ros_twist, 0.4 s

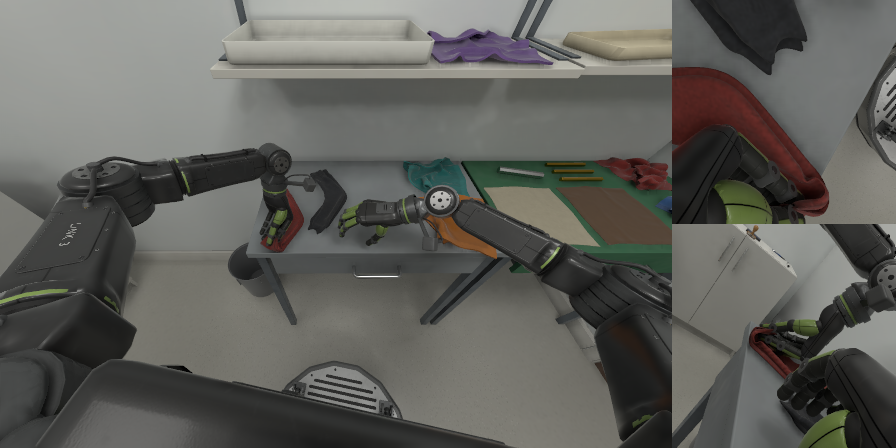R 457 22 831, 1 37 -93, 0 93 37, 62, tips 15 8 124, 21 85 126, 4 85 125, -13 86 121, -28 88 109. L 426 252 798, -78 23 -58, -55 17 82, 0, tips 15 -38 126, 22 -52 126, 3 -50 127, -13 -47 122, -27 -49 110. Base. Head 10 50. Camera 99 14 1306, 63 11 -77, 17 -98 0

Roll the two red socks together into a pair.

right_twist: {linear: {x: -0.001, y: 0.000, z: 0.000}, angular: {x: 0.00, y: 0.00, z: 0.00}}
right_gripper: {position: 0.062}
right_thumb: {thumb_x: 0.000, thumb_y: 0.000, thumb_z: 0.000}
right_index: {index_x: 0.000, index_y: 0.000, index_z: 0.000}
right_middle: {middle_x: 0.000, middle_y: 0.000, middle_z: 0.000}
right_ring: {ring_x: 0.000, ring_y: 0.000, ring_z: 0.000}
right_little: {little_x: 0.000, little_y: 0.000, little_z: 0.000}
left_twist: {linear: {x: 0.005, y: -0.001, z: -0.002}, angular: {x: 0.01, y: 0.01, z: 0.00}}
left_gripper: {position: 0.000}
left_thumb: {thumb_x: 0.000, thumb_y: 0.000, thumb_z: 0.000}
left_index: {index_x: 0.000, index_y: 0.000, index_z: 0.000}
left_middle: {middle_x: 0.000, middle_y: 0.000, middle_z: 0.000}
left_ring: {ring_x: 0.000, ring_y: 0.000, ring_z: 0.000}
left_little: {little_x: 0.000, little_y: 0.000, little_z: 0.000}
cmd_vel: {linear: {x: 0.000, y: 0.000}, angular: {z: 0.000}}
head: {pan: 0.00, tilt: 0.00}
